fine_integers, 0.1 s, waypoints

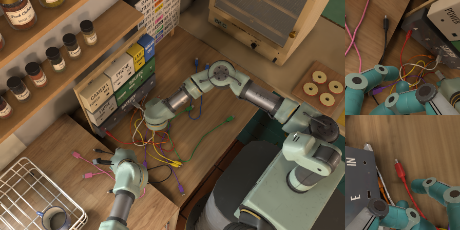R 620 -74 55, 43 -48 -77, -51 57 -64, 31, tips 0 28 102, 18 11 147, -19 10 147. L 536 218 197, 58 -27 -77, 70 -32 64, 21, tips 0 -28 100, 12 -7 146, -12 -7 147. Base. Camera 148 435 1333, 27 -36 -89, -77 -64 2
61972,-7392,5472,-9783,25609,-9342,3093,0,2808,10195,1801,1091,14667,-1857,1033,14656,53639,21823,19709,21146,13585,4926,2084,0,-2760,9993,1210,-714,14633,-1186,-667,14659,0,0,0

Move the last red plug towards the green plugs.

63888,-9700,3972,-9784,25608,-9343,3074,0,2814,10189,1783,1095,14671,-1934,1044,14653,53735,21835,19764,21098,13619,5029,2123,0,-2860,10210,1146,-740,14636,-1158,-726,14662,50,0,-5
